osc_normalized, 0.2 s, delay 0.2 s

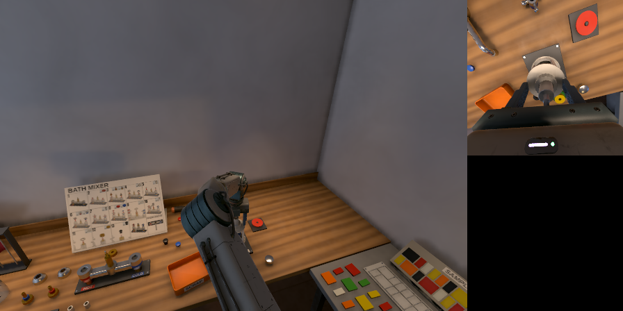R 693 14 151, 1 0 -100, -9 -100 0, 70. Base. Camera 14 135 838, 88 -15 -45, -16 -99 0

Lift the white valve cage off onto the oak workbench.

[-0.006, 0.000, -0.001, 0.000, 0.000, 0.000, 0.41, 0.000, 0.000, 0.000]
